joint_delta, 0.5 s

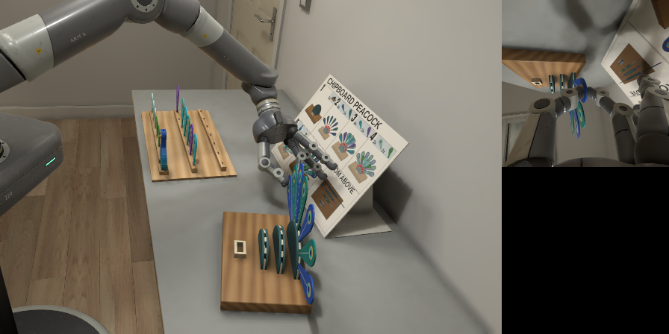R joints -58 61 -14 69 -66 85 20, 634 345 114, 47 -65 -60, 86 49 15, 0, tips 0 -13 175, 30 99 175, 0 9 178, -30 107 171. Torso joints 752. Base. Camera 672 -567 694, -12 84 -53, 97 21 11

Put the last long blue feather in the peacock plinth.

R496499500499500504498510t500493501i500506496m500507500r500504497 B500500500
